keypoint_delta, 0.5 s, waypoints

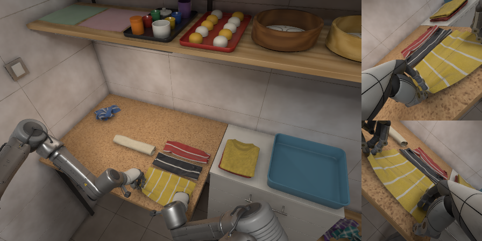R -60 988 443, 0 100 0, 22 0 98, 39, tips 14 23 135, 25 78 136, 7 78 136, -11 44 71. L -258 977 555, 0 100 0, -54 0 -84, 0, tips 18 -49 133, 25 -64 134, 4 -52 136, -11 -47 60. Base. Camera 1806, -4 69 72, 100 5 0

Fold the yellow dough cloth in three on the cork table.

R500504500499501496501501505t500500499i501502500m500501500r500500500 L499500499502500502502500502t501488495i499504499m502508495r500501500 B500500500
